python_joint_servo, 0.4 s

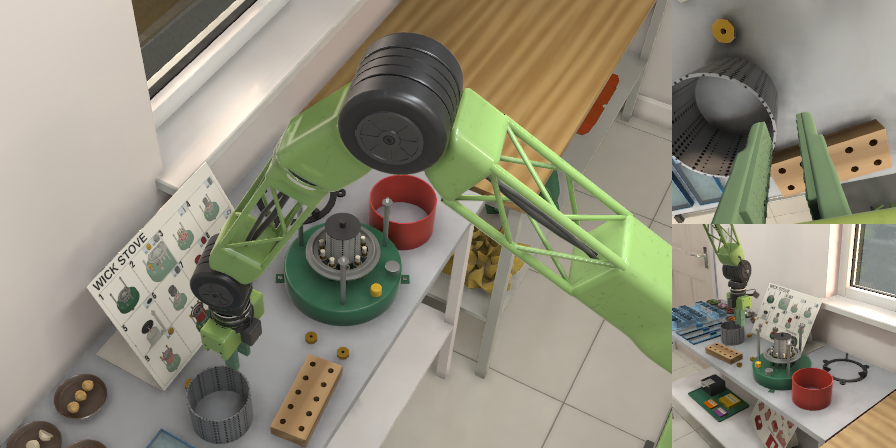R joints -15 50 104 -1 27 15, 834 208 88, 0 -1 -100, 1 -100 1, 22. Torso joints 609. Base. Camera 246 886 1445, 33 -57 -75, -86 -51 0
arm.servo_j([-0.264, 0.866, 1.814, -0.014, 0.464, 0.268])
arm.gripper.move(0.022)
torso.move(0.609)
base.move(0.000, 0.000, 0.000)

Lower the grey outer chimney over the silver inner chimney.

arm.servo_j([-0.276, 0.885, 1.805, -0.007, 0.451, 0.275])
